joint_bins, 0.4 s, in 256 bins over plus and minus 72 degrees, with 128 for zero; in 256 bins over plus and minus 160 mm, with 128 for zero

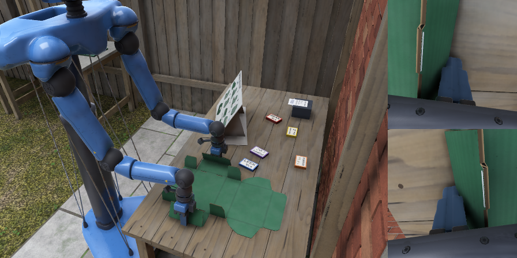R joints -5 18 76 -8 -94 4, 543 -207 17, 0 -15 -99, 0 99 -15, 0. L joints -4 17 76 -8 -95 5, 541 214 17, 0 15 -99, -2 99 15, 0. Torso joints 705. Base. Camera 954 -925 1057, -36 74 -57, 91 41 -4

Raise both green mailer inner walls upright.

131 128 132 137 124 125 0 132 128 132 137 124 125 1 128 128 128 128
